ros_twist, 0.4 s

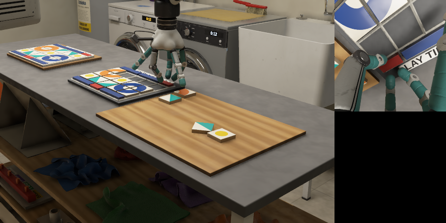R 677 -75 42, 0 0 -100, 96 -28 0, 29, tips 0 -22 147, 111 -36 130, 13 18 146, -13 18 146, -110 -36 131. Base. Camera -452 -782 436, 79 49 -36, 53 -85 1

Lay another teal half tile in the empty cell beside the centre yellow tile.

twist: {linear: {x: -0.082, y: -0.087, z: 0.036}, angular: {x: 0.00, y: 0.00, z: 0.29}}
gripper: {position: 0.043}
thumb: {thumb_x: 0.000, thumb_y: -0.021, thumb_z: 0.000}
index: {index_x: 0.005, index_y: -0.002, index_z: -0.004}
middle: {middle_x: 0.014, middle_y: 0.017, middle_z: 0.000}
ring: {ring_x: -0.014, ring_y: 0.017, ring_z: 0.000}
little: {little_x: -0.003, little_y: 0.000, little_z: -0.003}
cmd_vel: {linear: {x: 0.000, y: 0.000}, angular: {z: 0.000}}
